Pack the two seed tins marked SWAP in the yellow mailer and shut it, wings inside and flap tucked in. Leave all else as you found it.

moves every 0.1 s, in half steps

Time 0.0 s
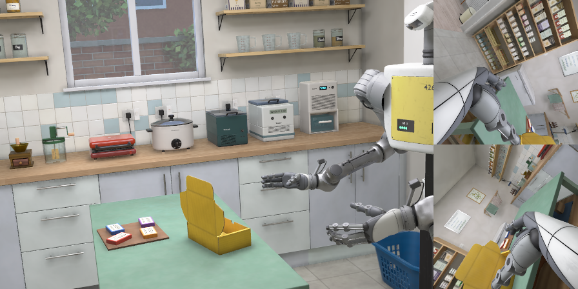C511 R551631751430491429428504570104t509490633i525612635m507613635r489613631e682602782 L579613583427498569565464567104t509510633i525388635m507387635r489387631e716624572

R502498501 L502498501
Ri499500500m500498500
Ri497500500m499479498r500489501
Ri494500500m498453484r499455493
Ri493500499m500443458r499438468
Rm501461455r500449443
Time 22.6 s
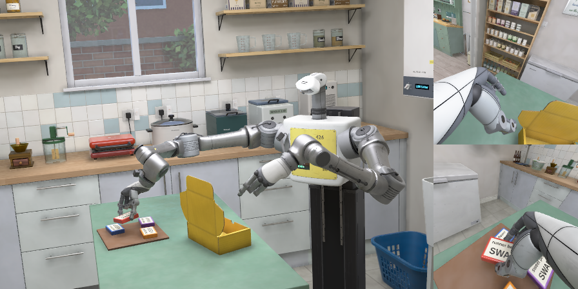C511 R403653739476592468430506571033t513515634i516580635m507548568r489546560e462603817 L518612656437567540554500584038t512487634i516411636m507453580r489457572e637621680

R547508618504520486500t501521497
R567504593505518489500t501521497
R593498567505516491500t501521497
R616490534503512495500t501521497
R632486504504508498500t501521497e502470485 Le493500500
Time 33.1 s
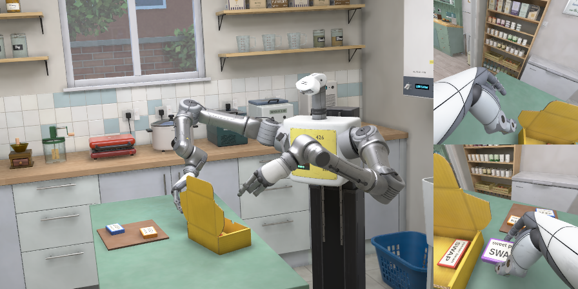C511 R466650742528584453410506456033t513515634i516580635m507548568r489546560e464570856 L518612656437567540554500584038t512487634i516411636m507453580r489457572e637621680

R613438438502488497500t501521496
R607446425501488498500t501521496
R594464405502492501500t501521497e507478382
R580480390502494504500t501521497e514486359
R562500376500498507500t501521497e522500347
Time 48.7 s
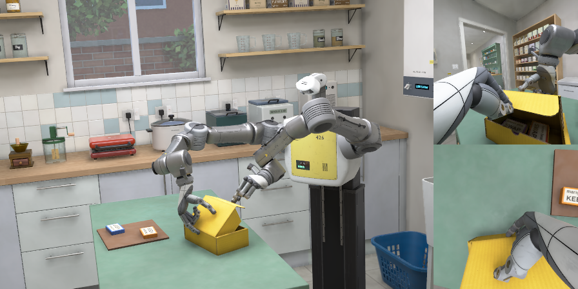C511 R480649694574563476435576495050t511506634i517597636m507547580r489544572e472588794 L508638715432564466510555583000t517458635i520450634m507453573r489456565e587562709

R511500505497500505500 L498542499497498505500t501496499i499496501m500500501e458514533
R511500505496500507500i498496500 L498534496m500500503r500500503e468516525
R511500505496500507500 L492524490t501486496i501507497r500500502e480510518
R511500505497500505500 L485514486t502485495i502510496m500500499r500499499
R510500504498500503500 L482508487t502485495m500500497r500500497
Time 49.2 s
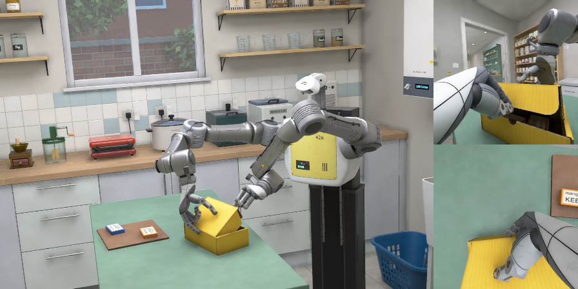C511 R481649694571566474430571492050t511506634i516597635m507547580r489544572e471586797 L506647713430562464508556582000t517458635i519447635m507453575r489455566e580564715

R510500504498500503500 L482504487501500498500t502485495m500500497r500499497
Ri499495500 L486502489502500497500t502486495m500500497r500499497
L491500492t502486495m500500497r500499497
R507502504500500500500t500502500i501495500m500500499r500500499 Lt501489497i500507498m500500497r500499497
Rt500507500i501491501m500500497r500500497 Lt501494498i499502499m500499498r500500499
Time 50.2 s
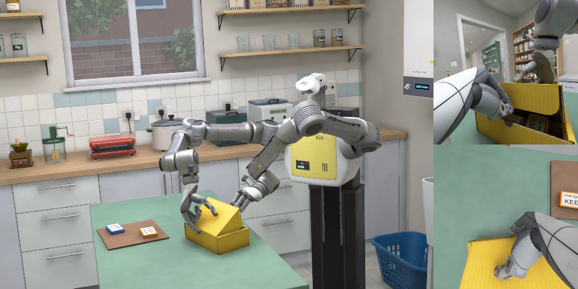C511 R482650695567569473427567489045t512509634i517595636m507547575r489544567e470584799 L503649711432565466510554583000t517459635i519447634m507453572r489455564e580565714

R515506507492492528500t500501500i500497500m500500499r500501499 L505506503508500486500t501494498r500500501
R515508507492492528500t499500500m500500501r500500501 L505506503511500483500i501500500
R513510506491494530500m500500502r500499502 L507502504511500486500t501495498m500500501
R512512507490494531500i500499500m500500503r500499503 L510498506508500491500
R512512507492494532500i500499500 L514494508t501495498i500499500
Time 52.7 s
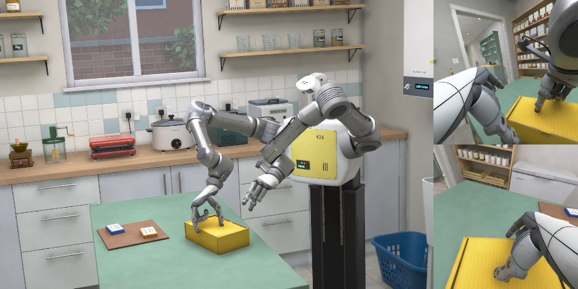C511 R484655696523590463404513474048t511507634i516596636m507547580r489544571e476566796 L519639703441576472516545588072t509510633i517389635m507453580r489457571e599550706

hold
L503498499
hold
hold
R500488504t499494500i500504500 L506494494503500499500
R495468511t498490500i500507500 L509488485506500499500
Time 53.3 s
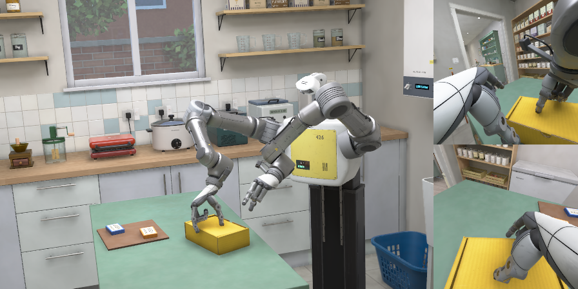C511 R484655696523590463404514474051t511505634i516597636m507547580r489544571e476566796 L520639702442576472517545588072t509510633i517389635m507453580r489457571e600549706

R493442531492504505500t498489500i500510500 L516480474508500498500
R492430559487508506500t499491500i500510500 L522474469511498497500
R492428585481512507500t499493499i500509499 L524470465512498496500
R491436598479516508500 L522470464513498494500
R493452583482514506500 L516478470510498495500
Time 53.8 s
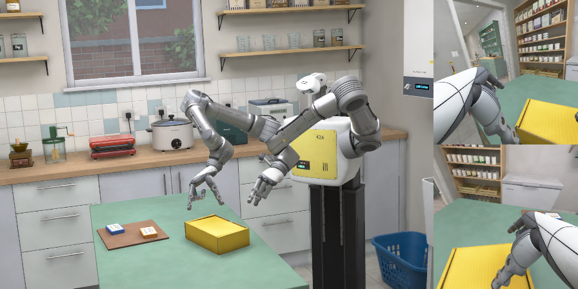C511 R481637714514585449402505482073t509490633i516612634m507547580r489544571e473556814 L524633694445581480517535592072t509510633i517389635m507453580r489457571e613544702

R495468558486510503500 L511484479507498497500
R497484528 L507492488504498498500
hold
hold
hold
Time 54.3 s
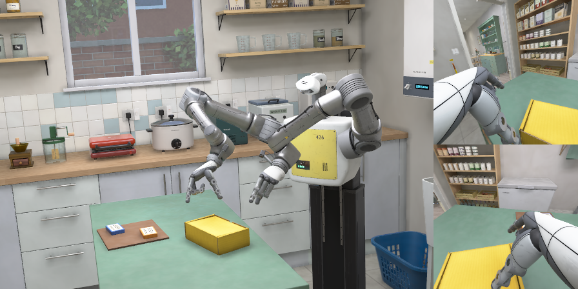C511 R480635719511583445401503484074t509490633i516612634m507547580r489544571e471554822 L525631691447582481516532593072t509510633i517389635m507453580r489457571e617543701

hold
R503498502
hold
R502498504 L502500501
hold
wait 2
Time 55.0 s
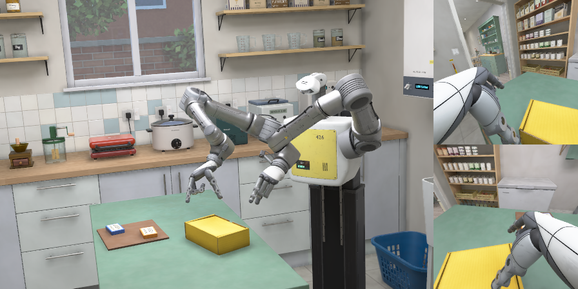C511 R480635719511583445401503484074t509490633i516612634m507547580r489544571e471554823 L525632692447582481516532593072t509510633i517389635m507453580r489457571e617543701

hold
hold
hold
hold
hold
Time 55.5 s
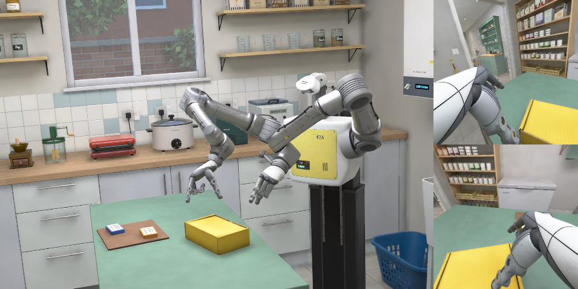C511 R480635719511583445401503484074t509490633i516612634m507547580r489544571e471554823 L525632692447582481516532593072t509510633i517389635m507453580r489457571e617543701

hold
hold
hold
hold
hold
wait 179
done
